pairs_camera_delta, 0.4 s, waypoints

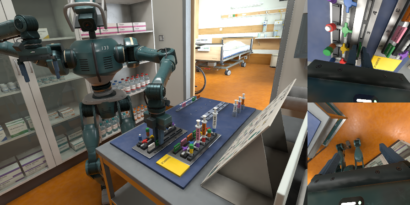R -471 -107 769, 7 93 37, -97 15 -19, 110. L 21 153 739, 7 93 37, 72 21 -66, 14. Base. Camera 465, -7 -93 -37

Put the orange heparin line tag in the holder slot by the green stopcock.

R: position x=+0 y=+0 z=+0 | L: position x=+8 y=-42 z=+4 rotation rx=+0.1 ry=+0.0 rz=+0.0 | base forward=+0 left=+0 turn_left=+0.0
